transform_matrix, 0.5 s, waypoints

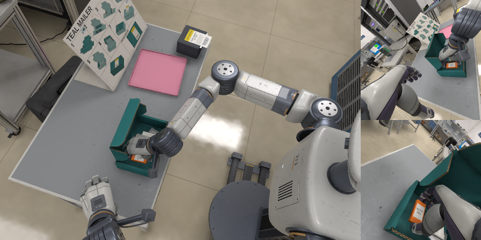R 611 21 49, 0 0 -100, 100 4 0, 56, tips 15 9 125, 22 79 125, 4 80 125, -12 74 122, -28 76 109. L 613 213 225, 7 -8 -99, -66 74 -11, 86, tips 15 4 124, 21 -98 125, 4 -97 125, -12 -98 121, -28 -98 106. Base. Camera 435 288 994, 7 -44 -89, -95 -30 7
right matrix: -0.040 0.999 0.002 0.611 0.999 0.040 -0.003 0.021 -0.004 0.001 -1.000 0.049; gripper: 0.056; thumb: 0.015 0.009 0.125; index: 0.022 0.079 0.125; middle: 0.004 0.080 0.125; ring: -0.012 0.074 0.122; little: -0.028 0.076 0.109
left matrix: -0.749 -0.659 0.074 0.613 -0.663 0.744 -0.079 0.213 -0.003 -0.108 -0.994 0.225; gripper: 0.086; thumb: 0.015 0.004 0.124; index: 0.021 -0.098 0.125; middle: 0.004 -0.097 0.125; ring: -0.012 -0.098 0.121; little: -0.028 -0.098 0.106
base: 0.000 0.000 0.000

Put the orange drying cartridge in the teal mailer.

right matrix: -0.040 0.999 0.002 0.610 0.999 0.040 -0.003 0.021 -0.004 0.002 -1.000 0.016; gripper: 0.041; thumb: 0.016 0.021 0.124; index: 0.022 0.072 0.124; middle: 0.004 0.076 0.124; little: -0.028 0.075 0.109
left matrix: -0.749 -0.659 0.074 0.612 -0.663 0.744 -0.079 0.213 -0.003 -0.109 -0.994 0.225; index: 0.021 -0.097 0.125; little: -0.028 -0.097 0.105
